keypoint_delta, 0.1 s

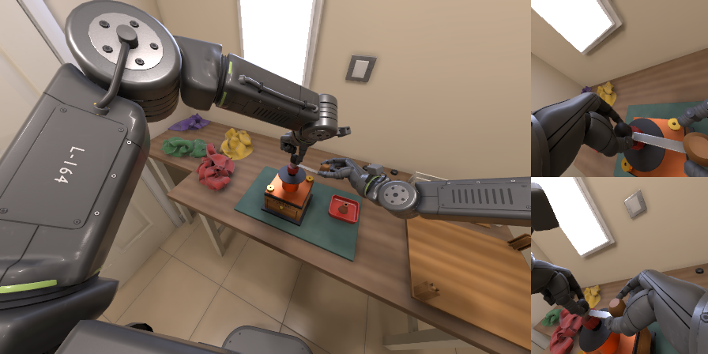R 168 348 387, -85 36 38, 41 0 91, 18, tips 13 18 104, 13 61 105, 5 36 62, -8 34 56, -18 33 50. L 90 339 424, 0 100 1, 28 1 -96, 11, tips 13 -22 104, 13 -56 105, 5 -37 61, -8 -34 54, -18 -33 49. Base. Camera 576, 0 70 71, 100 0 0

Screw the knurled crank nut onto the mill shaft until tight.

R499500500499500496503500504t500500500i500500500m501500500r499500500l500500500 L500500499488499510513499489t500489497i501512497m500500497r500501498l501500499 B500500500
